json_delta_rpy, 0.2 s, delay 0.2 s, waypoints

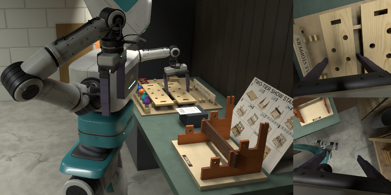R 180 -320 371, 0 0 -100, 0 -100 0, 128. L 247 680 46, 12 7 -99, -87 -47 -14, 120. Base. Camera 498 -1252 786, -21 90 -37, 97 23 2

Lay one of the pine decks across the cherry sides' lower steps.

{"right": {"position": {"x": 0.4, "y": 0.1, "z": -0.2}}, "left": {"position": {"x": -0.1, "y": -0.4, "z": 0.3}, "rotation": {"roll": 0.0, "pitch": 0.3, "yaw": 0.0}, "grip": 0.60}}
